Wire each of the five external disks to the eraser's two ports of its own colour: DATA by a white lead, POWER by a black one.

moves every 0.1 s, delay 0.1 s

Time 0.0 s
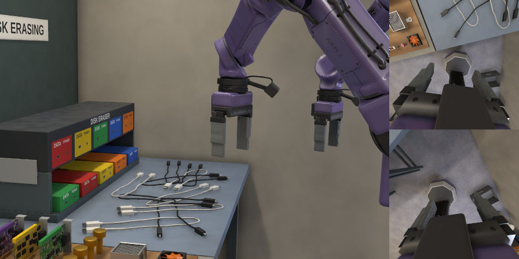C509 R595572611500600500557500582094e638462563 L523561532500600500557500582094e541475456

hold
R500497500 L500497500
R500490500e500491500 L500490500e500491500
R500481500e500482500 L500481500e500482500
R500474500e500475500 L500474500e500475500
R501473500e501474499 L501473500e501474500
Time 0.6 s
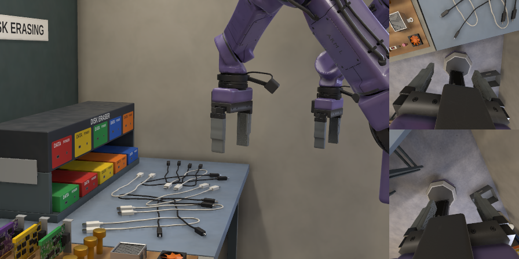C509 R595569611500600500557500582094e638459563 L523558532500600500557500582094e541473456

R500476500e500475500 L501476500e500475500
R500484500e498481502 L500484500e499481501
hold
hold
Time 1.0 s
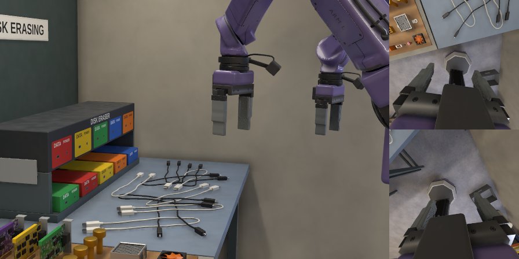C509 R595560611500600500557500582094e638451563 L523549532500600500557500582094e541464456

hold
hold
hold
L500499493500499500500
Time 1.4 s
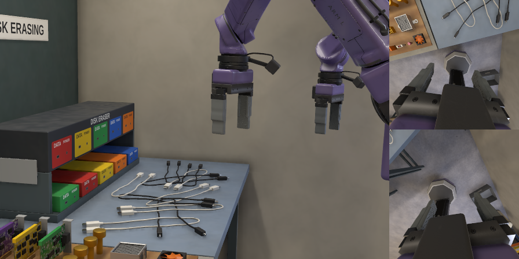C509 R595560611500600500557500582094e638450563 L523549532500600500557500582094e541463456

L499498485500498500500
L497497469500496500500
L495496454500494500500
L494495440500492500500e511503444
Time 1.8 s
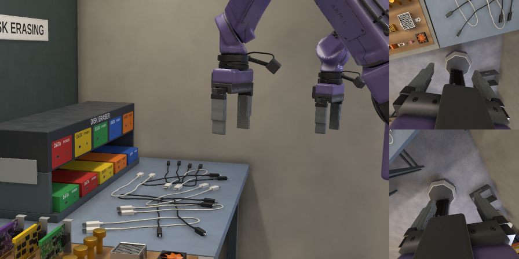C509 R595560611500600500557500582094e638450563 L522548528500600500556500583094e542462452

L493494433500491500500e506517431
L493494434500491500500e501531426
L494495438499492499500e493551425
L494496441499492499500e486578427
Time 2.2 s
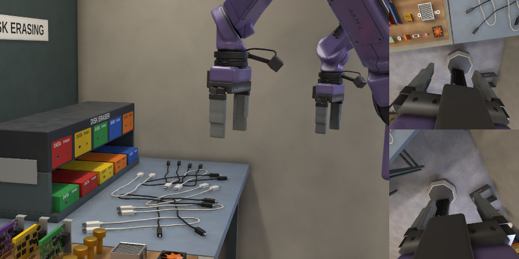C509 R596560611500600500557500582094e638450563 L519546506500600501547499588094e544467428

L494496441498492500500
R500500500 L493495439499491500500
L492495435498491500500
L492495434499491500500e513599476
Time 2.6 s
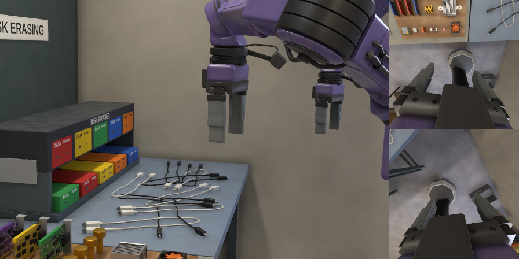C509 R595560611500600500557500582094e638450563 L517544485501600501538499593094e539500404

L492496441499492501500e521567483
L493497451499493501500e525532485
L494497459498494501500e525508485
L495496462498495500500e526498484
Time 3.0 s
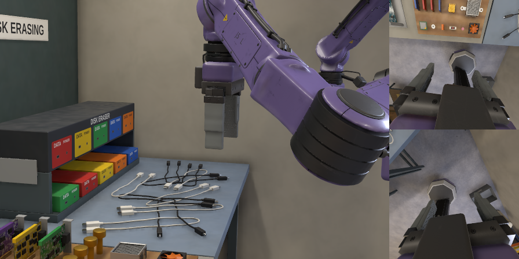C509 R595560610500600500557500582094e638450563 L514543464500600502529498596094e545528396

L495496455498494500500e532495482
L494495445498492500500e540492480
L493495438499491500500e542493482
L494494439499492500500e540491485
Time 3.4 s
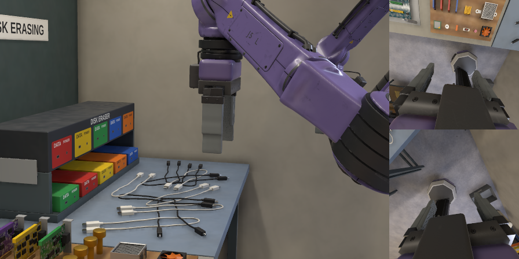C509 R595560611500600500557500582094e638450563 L512542448500600501521499598094e556528389

L495495449499493500500e532493489
L496496462499495500500e521492494
L497498476e514494496
L498499488499498500500
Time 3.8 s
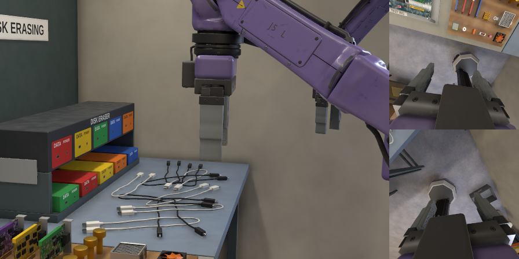C509 R596560610500600500557500582094e638450563 L509540429500600501512499599094e568525385

L499500495
hold
hold
hold
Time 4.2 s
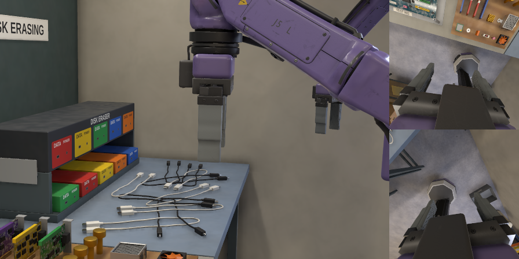C509 R595560611500600500557500582094e638450563 L509540426500600500511500599094e570524384

hold
R501501498499500500500
R503502495497500499500e503499507
R505504490495499497500e507499514
R507506485493499495500e511499522
R510508480491498494500e516501529
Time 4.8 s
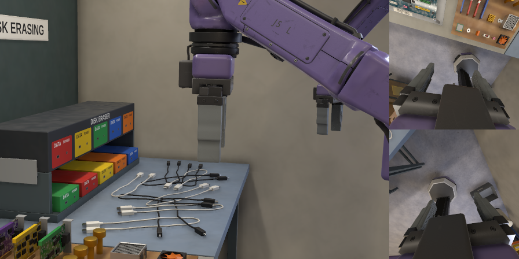C509 R596561608502600496557502582094e639450565 L509540426500600500511500599094e570524384

R512507478490497493500e521503536
R514506477489496493500e525507542
R514504479490496492500e528511547
R513503482492496493500e531516550
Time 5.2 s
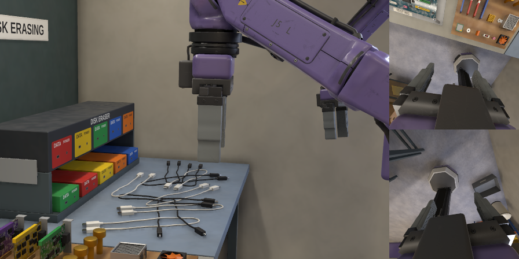C509 R601563600510598484554508584094e646451577 L509540426500600500511500599094e570524384

R511501487496495494500e534522552
R508500493499495496500e536528551
R504499500502496499500e537534550
R500498507505499502500e537539547
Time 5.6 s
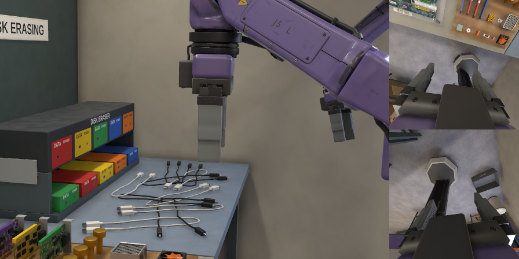C509 R604564596518596480550509586094e658458594 L509540426500600500511500599094e570524384

R495496514508501505500e536543543
R491495520511504508500e534547537
R488494524512507510500e532548531
R487493526512510512500e529548525
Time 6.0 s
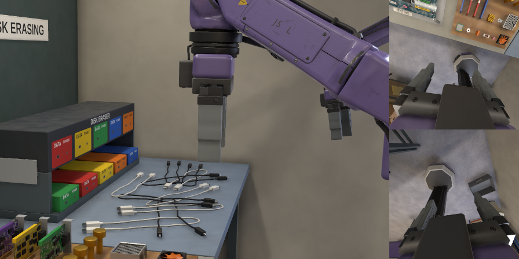C509 R602562601511599490551503586094e672473610 L509540426500600500511500599094e570524384

R487492527512512513500e526546520
R488491527511512513500e522542515
R490491525510512511500e518537511
R492491522508511510500e514531507
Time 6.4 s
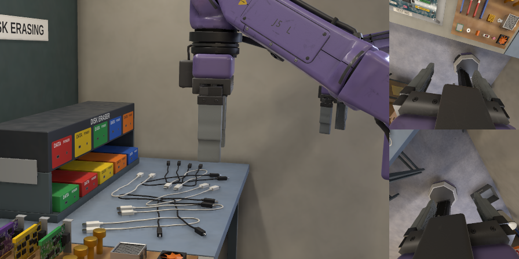C509 R598559611496600504562500578094e682489617 L509540426500600500511500599094e570524384

R494493517506509508500e510525505
R496495512504506505500
hold
R500500502501501501500
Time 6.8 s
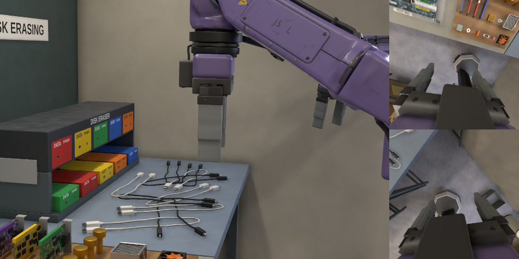C509 R596557617488599512570500571094e686499619 L509540426500600500511500599094e570524384

hold
hold
hold
R500500500 B501500498
B507500491
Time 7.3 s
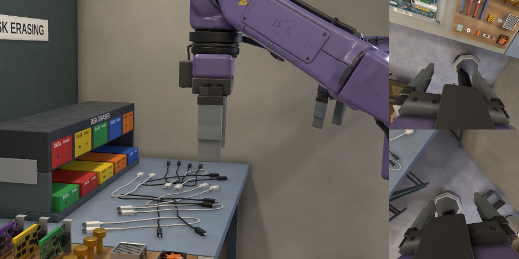C509 R596557617487598512571500571094e687500619 L509540426500600500511500599094e570524384

B518500478
R499501502 L498500502 B530499463
B541498449
L496500506 B549497439
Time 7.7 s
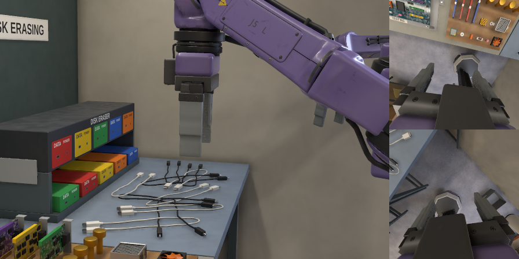C509 R599556622488598513574500567094e688500620 L500539436500600501516500599094e558524392

L498500505 B556497433
R501500501 L500499503500501500500 B560496428
R502500500500501500500 B562496424
B561496424
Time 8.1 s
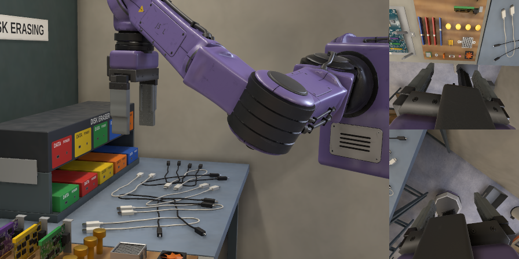C509 R606557643491598515586500551094e694500623 L473540480500600500535500594094e522524424

B559496428
B555496433
B548497442
R501499499 B539498454
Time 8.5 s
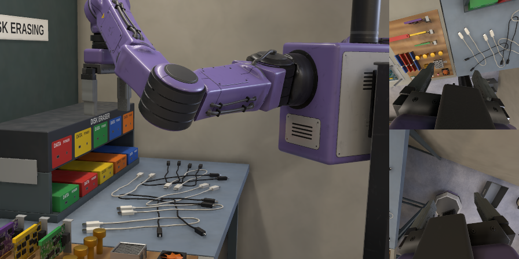C509 R620557663495598517595500530094e702500623 L455540533500600500555500583094e490524467

B528499466
L501500495 B517499479
B507499493
R500498497500499500500 L501499494 B501499505
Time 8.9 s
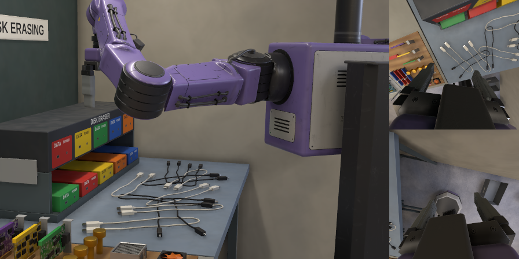C509 R628557672496599517598500520094e705500624 L450540561500600500564500577094e478524491

B499499515
L500500498500499500500 B499499523
R499501501 B499499532
L499501501 B500499540
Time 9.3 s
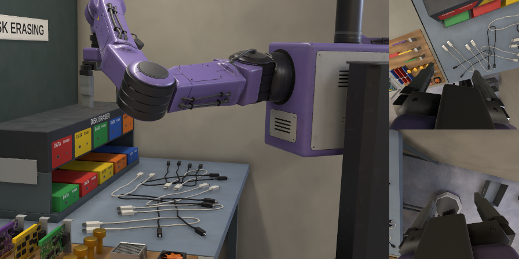C509 R623557672495598517597500524094e702499628 L450539554500600500561500579094e481524487

R499500500 B500499548
R499499499 L500499498 B500499556
B499499563
L500500498 B499499568
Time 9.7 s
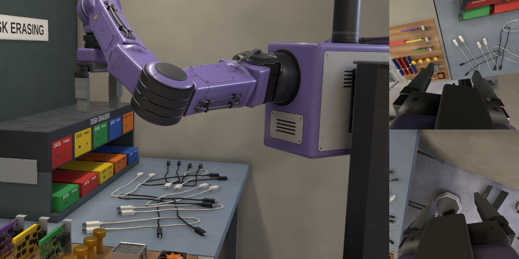C509 R606557675493599516593500537094e689499642 L450540534500600500549500587094e490524472

B499499572
R500500500 B500499577
B500499581
R499500500 B500499583
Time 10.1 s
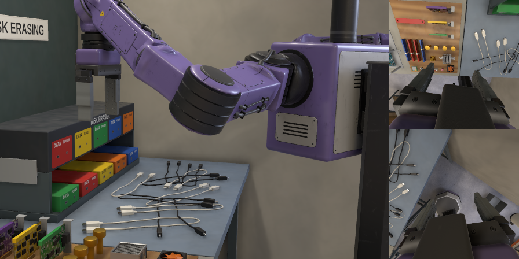C509 R579557674490599514583500556094e668499659 L457540503500600500530500596094e509524451

B500499584
L501500499 B500499584
B500499584
B500499582
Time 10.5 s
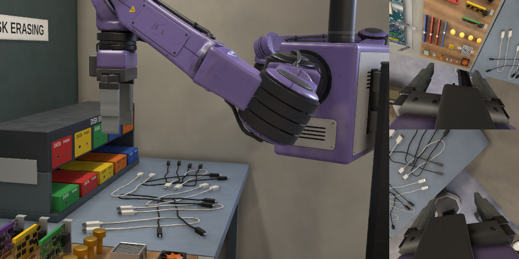C509 R548557666487599511567500575094e638498673 L472540470500600500505500600094e535524432

B500499579
B500499575
B500499571
B500499566
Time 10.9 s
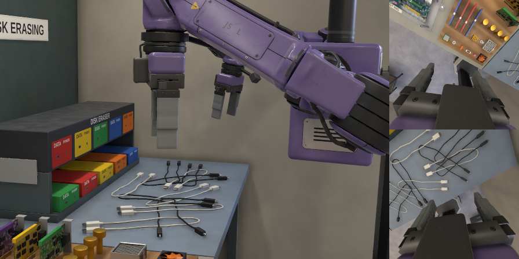C509 R522557651485599508547500588094e608498680 L494540443500600500482500598094e564524421

L500499501 B500499560
R501500501 B500499552
B500499544
L499500501 B501499537
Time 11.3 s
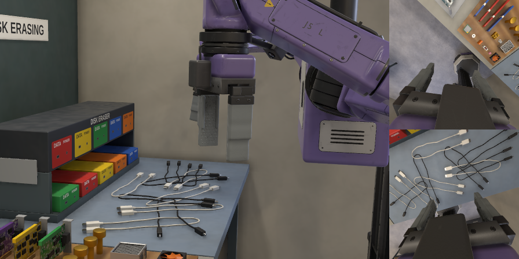C509 R505557636484599505531500595094e584498679 L514540426500600500465500593094e588524417

B501499529
B501499520
R500500501 B500499511
R501500501 L499500501
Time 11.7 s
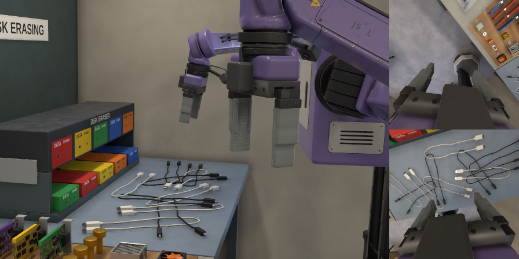C509 R497557628483599504522500598094e572499678 L525540420500600500456500590094e599524417

hold
hold
hold
hold
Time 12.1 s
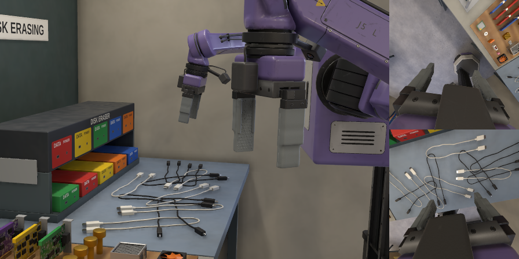C509 R497557628483599504522500598094e572499678 L525540420500600500456500590094e599524417

hold
hold
hold
R498502503500503500500 B500500500
R495506508500508501500e498506501
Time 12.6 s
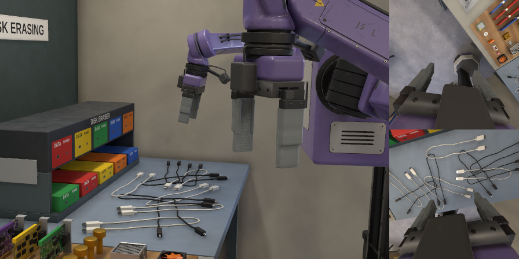C509 R497557628483599504522500598094e572499678 L525540420500600500456500590094e599524417

R489513516500516501500e495512502
R484520523501524502500e494514503
R478527532501533502500e490507500
R474532538501539502460e486496496
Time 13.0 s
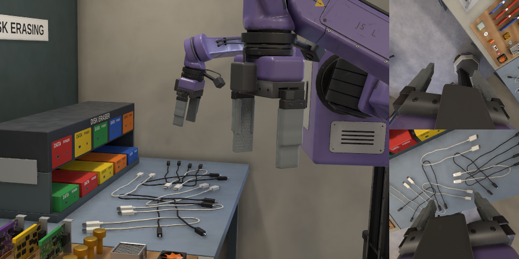C509 R494561632483598507538500593094e571502679 L525540420500600500456500590094e599524417

R471536542502543502460e479489492
R470537544503545503460
R470538545503546503467
R470537545503546502500
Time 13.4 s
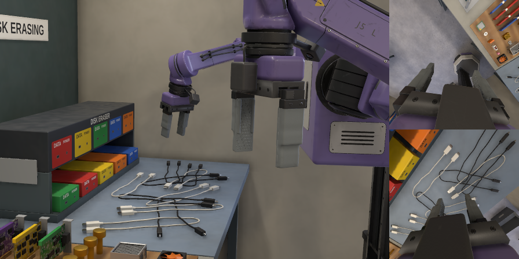C509 R485573647487598516578500562053e563499676 L525540420500600500456500590094e599524417

R470537544503545502500e457494479
R470535542504543502500e455501477
R474532537503538501500e459507478
R478527530503532501500e465511480
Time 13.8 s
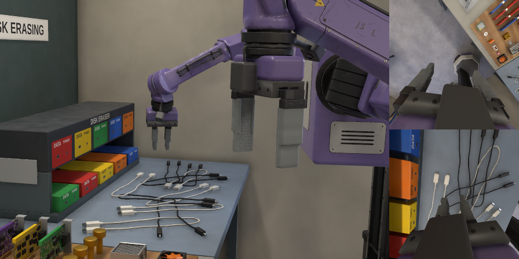C509 R475586663498597525599499511028e548496669 L525540420500600500456500590094e599524417

R485523521502523501500
R490519513501514501500
R495513507500507501500
R498507503
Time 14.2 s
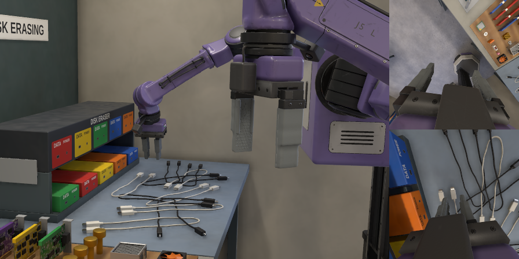C509 R469596672506596527598499479028e538500664 L525540420500600500456500590094e599524417

hold
hold
hold
R500505500
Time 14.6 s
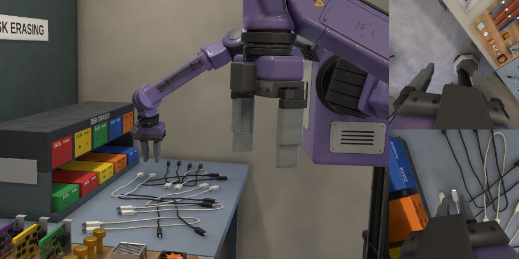C509 R468598673506596526597500477028e536501663 L525540420500600500456500590094e599524417

R499512499501499500500
R499522499
R499529499
R500528500500499500500
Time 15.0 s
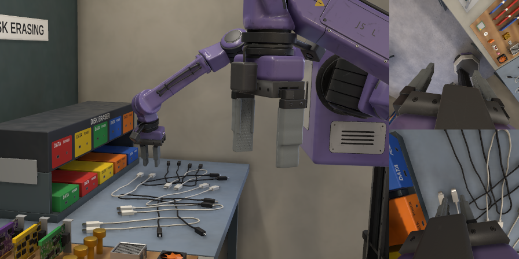C509 R468603672506596527597500477028e535503662 L525540420500600500456500590094e599524417

R500523500
R500514500
R500507500
R500502500
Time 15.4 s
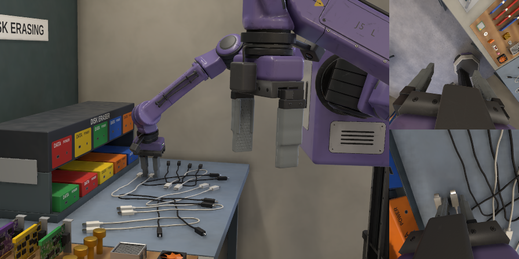C509 R468610672506596527598500478028e532507660 L525540420500600500456500590094e599524417

R500501500500500500472e503503503
Re503503503
R500500500
hold
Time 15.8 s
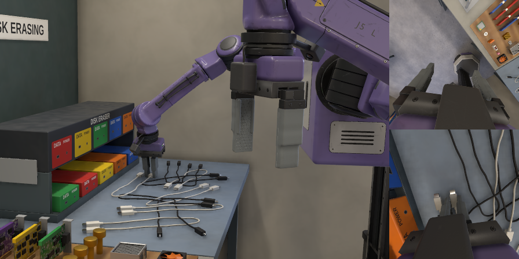C509 R468611672506596527598500478016e532508661 L525540420500600500456500590094e599524417

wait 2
R500493500
R500484500
R500469500
R501457500
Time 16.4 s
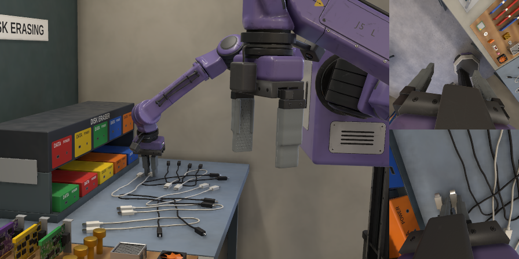C509 R468608672506596527598500478016e533507661 L525540420500600500456500590094e599524417

R501447500500500500500e518476508
R500445500500497500500e519478508
R498458497500486500500e518485509
R496477494500472499500e516494510
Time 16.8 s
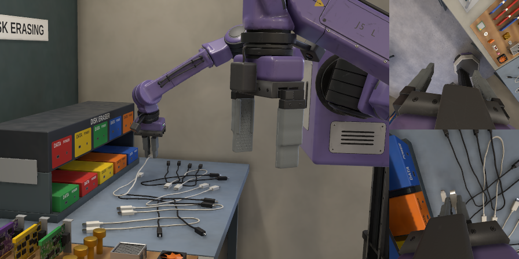C509 R468591672505596527598501479016e539499664 L525540420500600500456500590094e599524417

R494496492500461499500e514504512
R492508491500456500500e513510513
R492514491500454500500e513513513
R493516491500454500500e513515513
